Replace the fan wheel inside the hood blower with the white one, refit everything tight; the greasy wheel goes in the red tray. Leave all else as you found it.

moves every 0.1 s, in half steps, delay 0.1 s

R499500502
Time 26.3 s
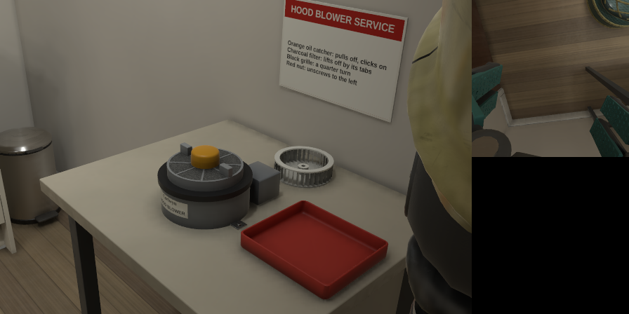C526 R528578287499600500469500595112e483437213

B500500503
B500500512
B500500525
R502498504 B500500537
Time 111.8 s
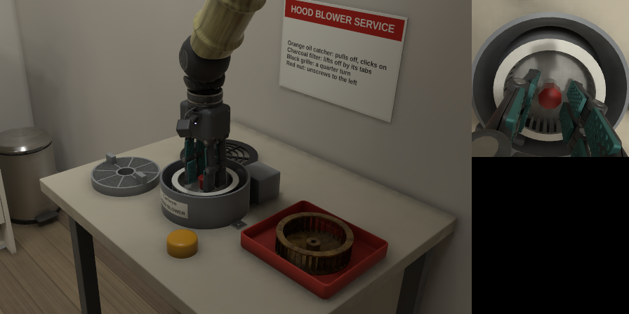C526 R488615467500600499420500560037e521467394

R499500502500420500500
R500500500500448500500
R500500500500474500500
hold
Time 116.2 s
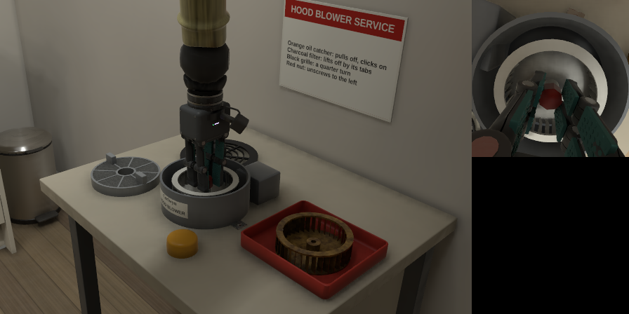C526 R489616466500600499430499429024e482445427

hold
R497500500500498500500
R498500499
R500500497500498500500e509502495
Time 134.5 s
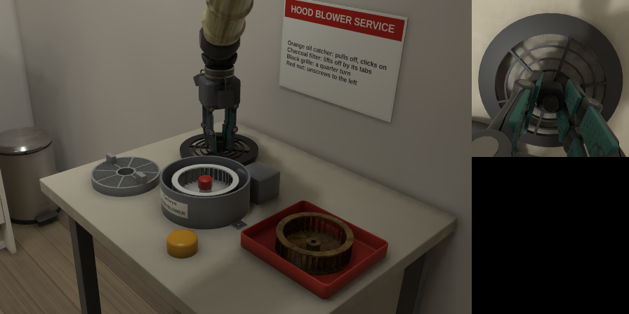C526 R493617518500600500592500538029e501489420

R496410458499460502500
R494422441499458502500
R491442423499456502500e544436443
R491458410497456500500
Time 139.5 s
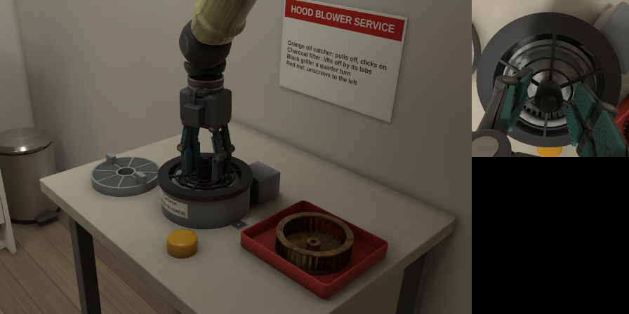C526 R489609466500600500588500452054e523464390

R496494502
R499466502
R499438502500498500482
R489436504500492500500
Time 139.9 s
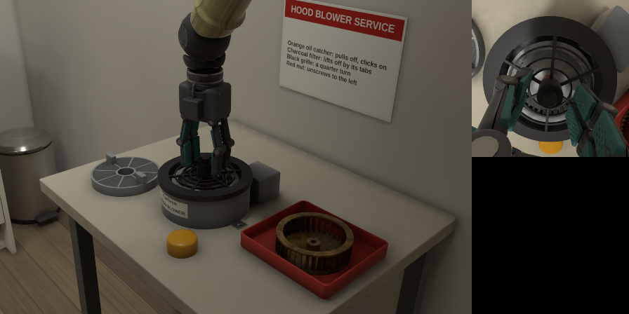C526 R489604467500600500588500452054e523462390

R474450510500482500500
R444478527498456499500
R416502542498430499500
R402522549497414500500
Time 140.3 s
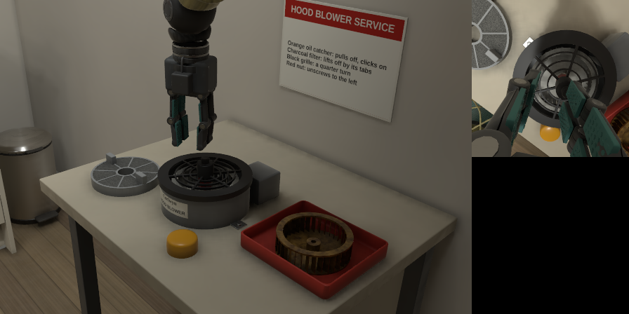C526 R480596471500600500597500475036e521456390

R400528549500410500500
R403536545502410501500
R412538541502412501500
R434536533500428500500
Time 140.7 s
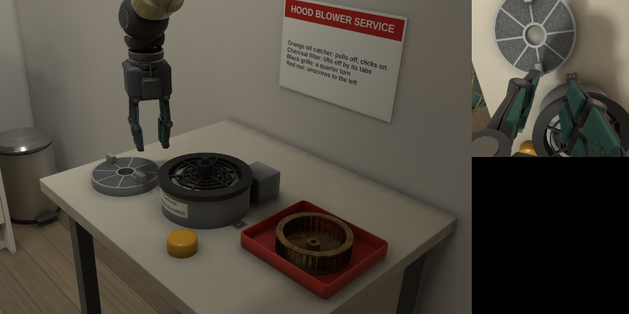C526 R457604482500600499588500548036e510466409

R457528521500450500500
R477516509502472501500
hold
hold
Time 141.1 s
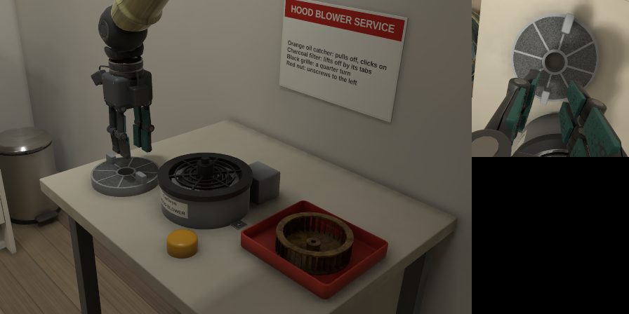C526 R451608485500600500573500568036e506470414

hold
hold
hold
R503498500
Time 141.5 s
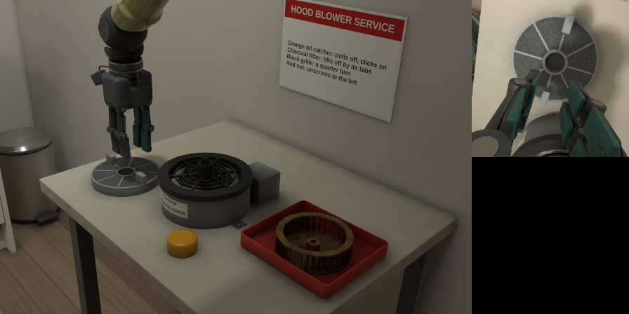C526 R451608485500600500573500568036e506470414

R504498498
R501500498
hold
hold
hold
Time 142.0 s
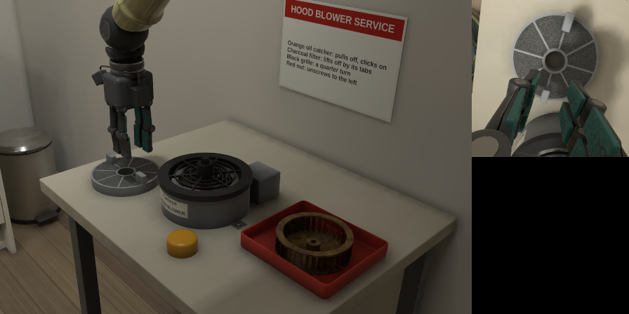C526 R451608485500600500573500568036e506470413

R513518485
R524536471
R522548474
R514550483
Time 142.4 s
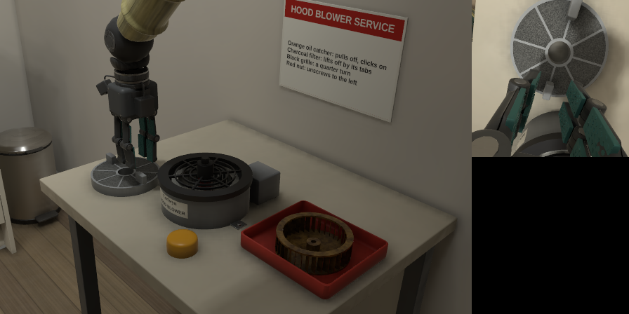C526 R454613481500600500573500568036e508472412

R504542493
R498530499
R498516499
hold
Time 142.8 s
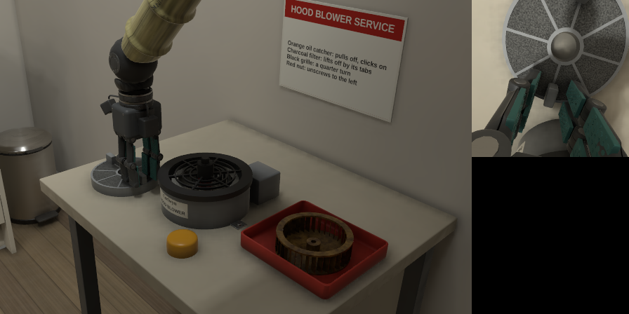C526 R455621479500600500573500568036e508477413

hold
R500498500500500500464
hold
hold
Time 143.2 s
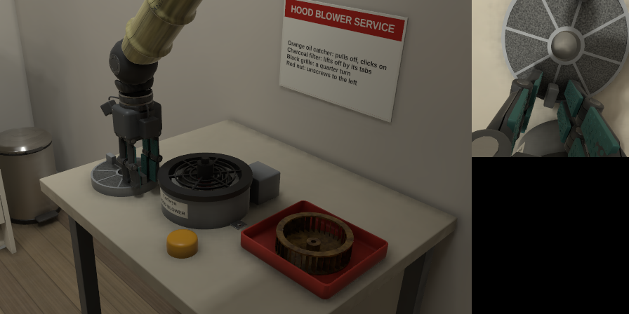C526 R455621479500600500573500568022e508478413

R500500500
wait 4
R499500502
hold
hold
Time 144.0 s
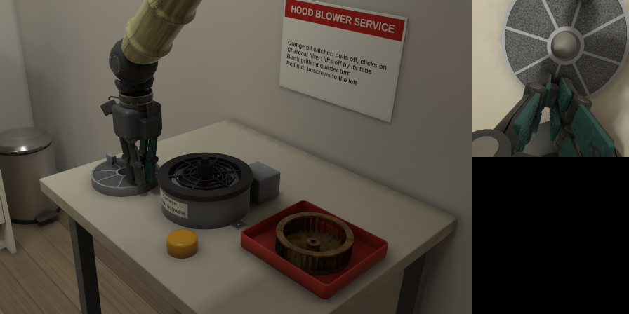C526 R455621479500600500573500568011e508478413

hold
R500470500
R503440497
R514416493
R524410486
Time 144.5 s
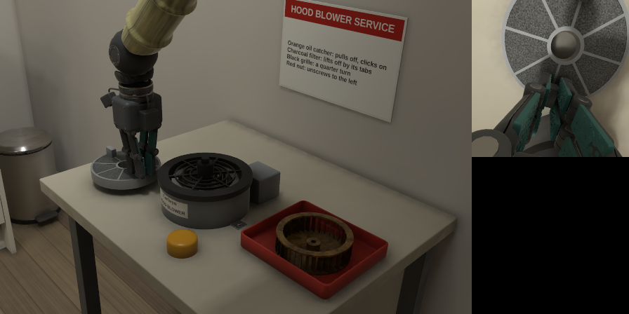C526 R456615479500600500573500568011e509473411

R542414478
R557426469
R570440462
R576454459
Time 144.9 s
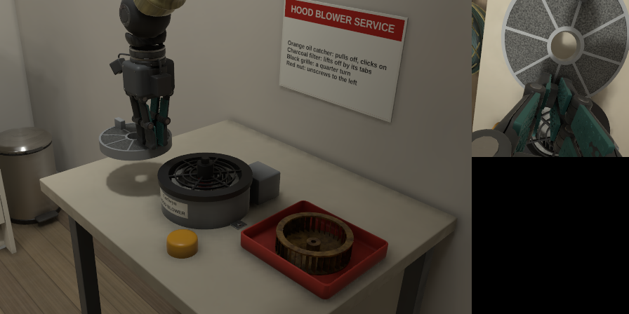C526 R464597475500600500573500568011e516460400

R581468455
R585478454
R586490452
R582500454
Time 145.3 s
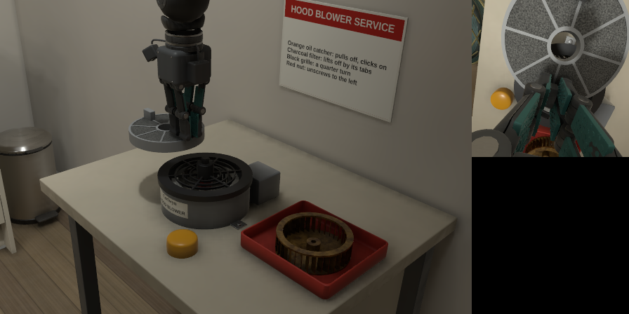C526 R482590465500600500573500568011e526455382

R570514462
R551526472
R526534485
R508532496
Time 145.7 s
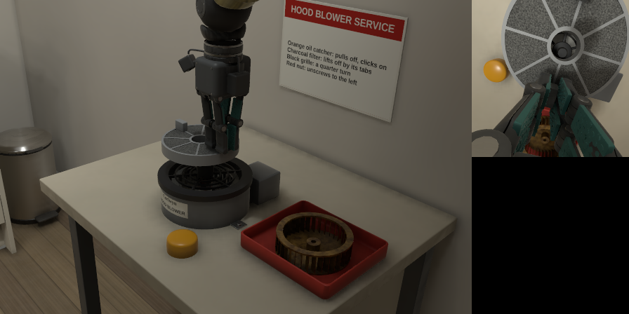C526 R497593456499600500573501568011e532457371

R500520500
R497506500
hold
hold
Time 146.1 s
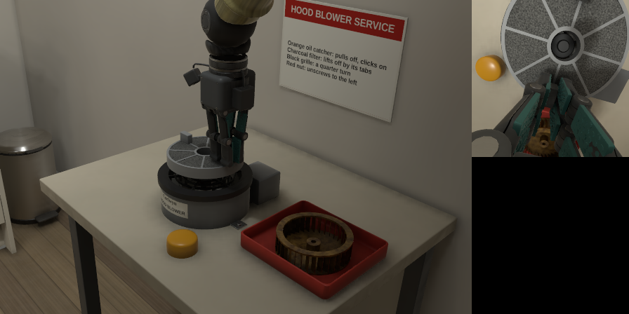C526 R499597456500600499573501568011e532460372

hold
hold
R497498503
R497496503
hold
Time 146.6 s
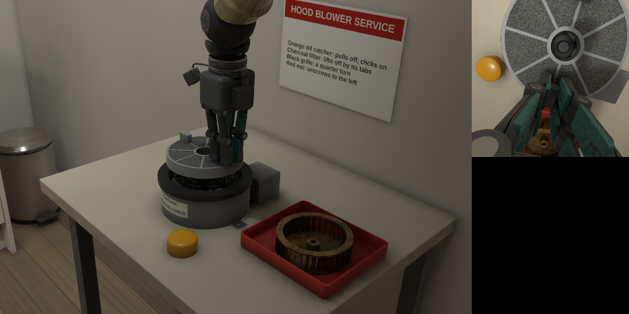C526 R498597456500600499573501568011e532460372

R498498499
hold
hold
R500502497
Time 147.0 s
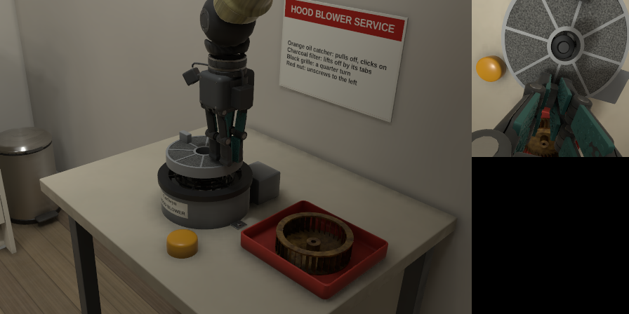C526 R498597456500600500573501568011e532460372

R500504497
R500506497
R500506500
R500504500
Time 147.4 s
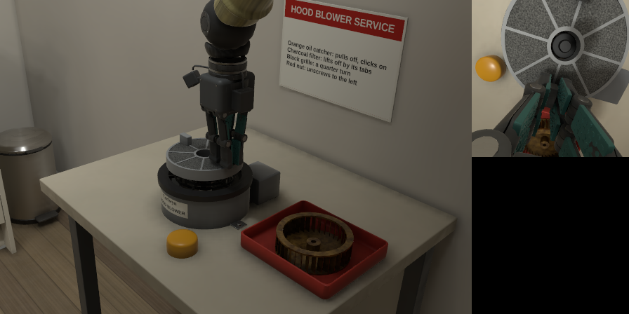C526 R498598455500600499573501568011e532460372

hold
hold
hold
R497510500
R497522500
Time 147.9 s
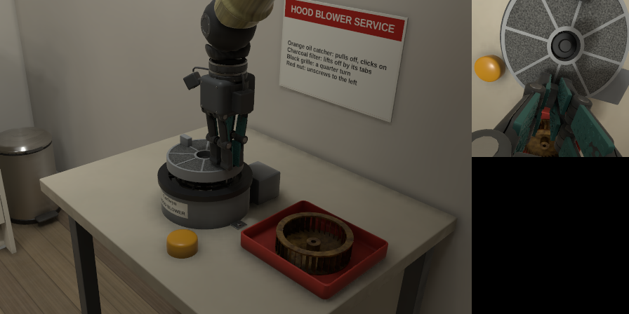C526 R499599455500600500573500568011e532461373

R500524500
R500516500
R500506500
hold
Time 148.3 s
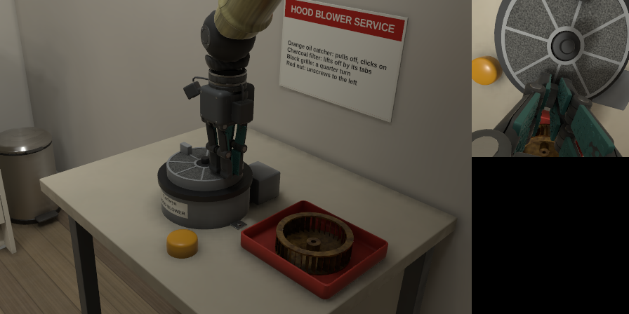C526 R498603455500600499573501568011e531463374

hold
R500500500500500500524
hold
hold
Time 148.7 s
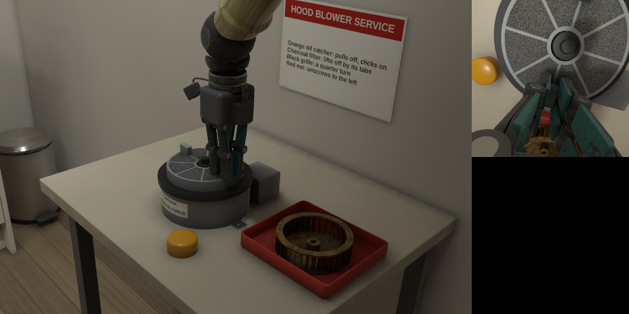C526 R499604455500600499573501568016e531463374

hold
R497484500
R496454499
R488446483500500500536
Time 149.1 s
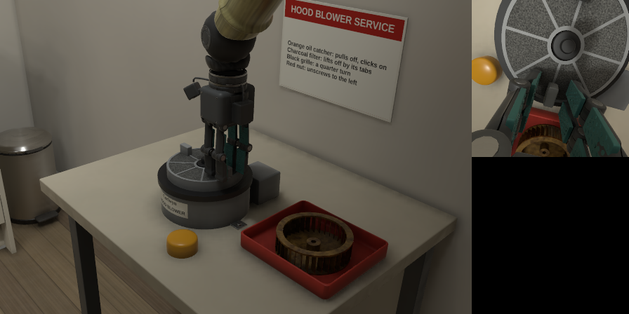C526 R498603455500600499573501568036e532463373

R473462451
R460492426
R452520414
R450544412
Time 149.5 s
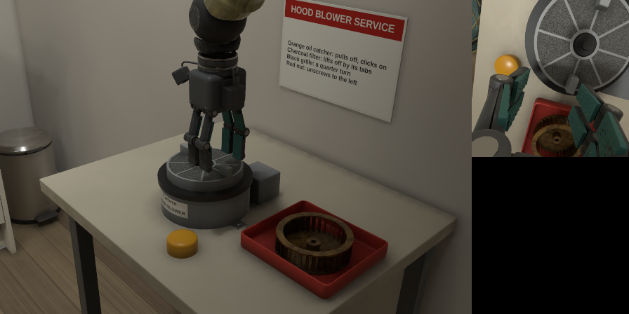C526 R493595446500600500573500568072e533456366

R455556419
R465558435
R479552459
R488534483
